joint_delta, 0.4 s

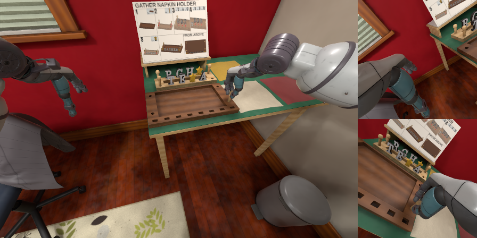R joints 93 76 -55 122 57 -71 46, 692 -379 82, 1 -5 -100, 100 1 1, 10, tips 22 41 153, 30 70 153, 5 74 154. L joints 82 49 -27 120 48 -98 40, 730 279 135, 0 0 -100, -100 0 0, 119, tips 22 14 152, 30 -130 154, 6 -130 154. Torso joints 273. Base. Camera 256 -18 460, 65 -15 -75, -23 -97 0

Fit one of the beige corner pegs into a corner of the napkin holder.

R500500500500500500500502t500499500i500501500m500501500 B500500500
